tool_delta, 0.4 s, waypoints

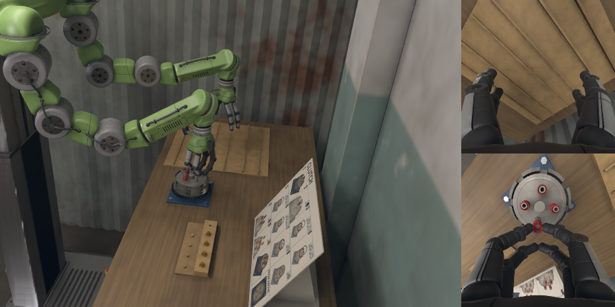R -38 861 1314, 1 100 0, 68 -1 73, 12, tips 19 -14 146, 18 14 146, -18 7 144, -18 -7 144. L 35 854 1700, 0 100 0, -64 0 77, 126, tips 18 76 146, 18 -76 146, -18 -71 147, -18 72 147. Base. Camera 975, 4 51 86, 100 -8 0

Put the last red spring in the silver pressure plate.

R500500510500500500488t500506498i500491496m500498499r500502499 L500500500t500500500i500499499m500500500r500500500 B500500500
